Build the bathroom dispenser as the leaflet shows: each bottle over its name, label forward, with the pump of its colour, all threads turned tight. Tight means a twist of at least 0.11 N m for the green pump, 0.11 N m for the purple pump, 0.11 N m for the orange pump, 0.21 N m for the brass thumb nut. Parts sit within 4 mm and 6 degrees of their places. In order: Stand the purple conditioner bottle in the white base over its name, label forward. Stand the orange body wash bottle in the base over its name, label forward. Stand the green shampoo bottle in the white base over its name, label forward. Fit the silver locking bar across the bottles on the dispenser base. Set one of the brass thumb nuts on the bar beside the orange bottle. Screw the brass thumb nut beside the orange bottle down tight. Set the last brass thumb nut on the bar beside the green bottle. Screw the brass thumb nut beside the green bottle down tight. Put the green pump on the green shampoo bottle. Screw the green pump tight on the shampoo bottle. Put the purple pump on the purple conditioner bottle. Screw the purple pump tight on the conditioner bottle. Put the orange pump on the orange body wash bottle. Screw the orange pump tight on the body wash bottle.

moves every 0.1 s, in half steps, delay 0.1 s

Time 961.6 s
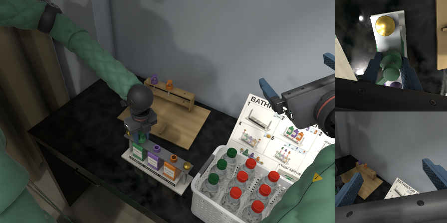C545 R563568349497521598589457512110e496650246 L484693403499600500588501547034e389610481

L497498501501618498500e541438512
L497498501500620500500
L500498500500620500500
L498498499500620500500
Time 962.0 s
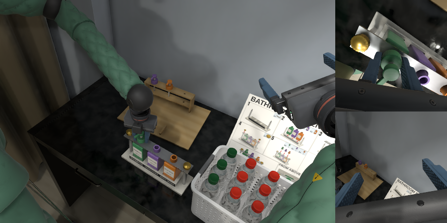C545 R563568349497521598589457512110e496650246 L484693403499600500594501465034e397597485

L497498501498618499500e541444501
L498498499498618499500
L500498500500620500500
L498498499501618498500
